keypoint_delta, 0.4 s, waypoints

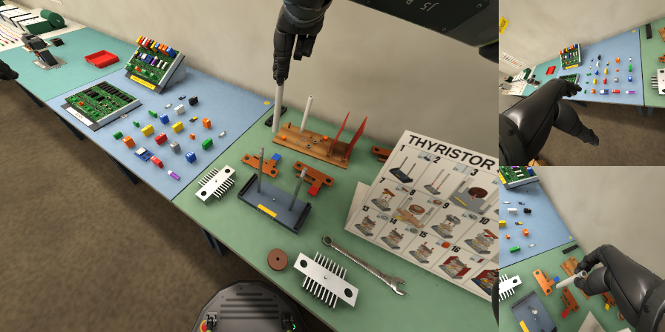R 66 206 401, -2 100 1, 12 -1 99, 6, tips 16 35 124, 24 54 126, 6 58 125, -10 43 56, -22 42 51. L -405 161 266, 0 100 0, 0 0 -100, 96, tips 15 12 123, 21 -106 124, 4 -106 125, -13 -107 122, -28 -104 102. Base. Head 0 48. Camera 560, 0 79 62, 100 0 0

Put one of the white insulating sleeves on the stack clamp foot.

R465462420500499505497500494t501516495i498492497m500491496r500500500l501499501 L500500500500500500500500500 E501500
